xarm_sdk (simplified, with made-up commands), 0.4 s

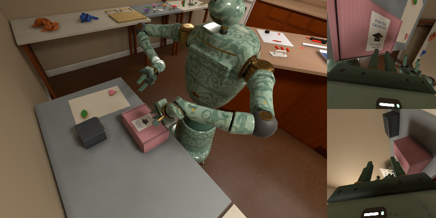R 473 -171 174, 92 38 -13, -14 0 -99, 50. L 518 31 149, 10 -65 -76, -1 -76 65, 18. Base. Camera 835 439 755, -46 -50 -73, -79 61 8
right.set_servo_cartesian([472.9, -171.3, 173.7, -97.4, 3.0, -67.9])
right.set_gripper_position(389)
left.set_servo_cartesian([517.9, 31.1, 149.2, 139.5, -4.8, 3.1])
left.set_gripper_position(140)
base.move(0.0, 0.0, 0.0)

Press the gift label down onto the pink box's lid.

right.set_servo_cartesian([473.0, -171.2, 173.5, -97.5, 2.9, -68.0])
left.set_servo_cartesian([519.2, 98.4, 189.3, 139.4, -4.8, 3.0])
left.set_gripper_position(388)
base.move(0.0, 0.1, 0.0)
